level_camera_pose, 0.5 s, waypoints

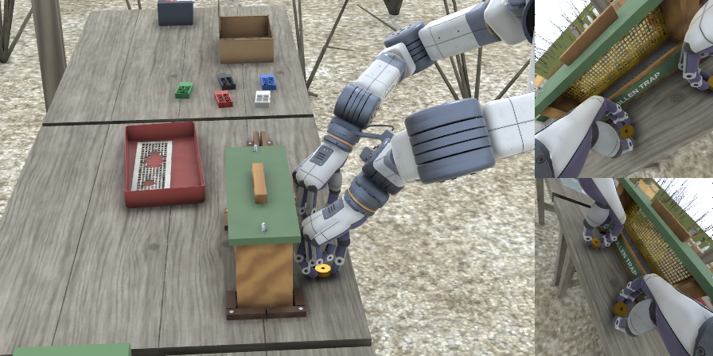R 89 834 1475, 0 100 0, -77 0 -63, 23, tips 15 28 125, 24 66 126, 6 65 125, -10 40 66, -21 39 60. L 85 832 1299, 0 100 0, 100 0 6, 22, tips 15 -28 125, 24 -65 126, 6 -65 126, -10 -40 66, -21 -39 59. Base. Camera 850, -1 45 89, 100 1 0
R522708619500600500423500437023t500500500i500500500m500500500r500500500l500500500 L521708575500600500600500506022t500500500i500500500m500500500r500500500l500500500 B500500500

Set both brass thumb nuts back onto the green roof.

R523707619500600500424500435006t501509498i499495499m500497498r500500495l501501495 L522707575500600500600500506005t502484495i499509497m500509496r500500495l501499495
